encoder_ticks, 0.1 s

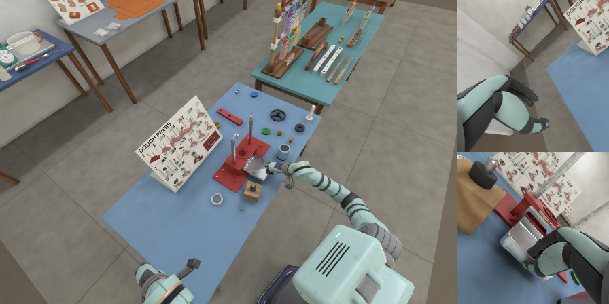R joints 33 45 2 117 63 -87 42, 592 -293 39, 23 4 -97, 95 19 24, 0, tips 13 35 104, 18 43 105, 4 45 104. L joints 144 93 -81 109 137 -127 110, 498 309 383, 0 0 -100, -93 -37 0, 33, tips 12 -17 104, 17 -62 105, 4 -62 105. Torso joints 105. Base. Camera 325 179 1019, 43 -35 -83, -68 -73 -5
2425,2560,2067,3374,2761,1059,2525,0,13,35,104,18,43,105,4,45,104,3691,3107,1128,3285,3608,598,3299,33,12,-17,104,17,-62,105,4,-62,105,105,0,0,2048

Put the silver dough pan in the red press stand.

2480,2547,2040,3311,2747,1072,2507,0,18,68,84,15,15,85,4,30,95,3690,3107,1128,3285,3608,599,3298,33,12,-16,104,17,-63,105,4,-63,105,105,0,0,2048
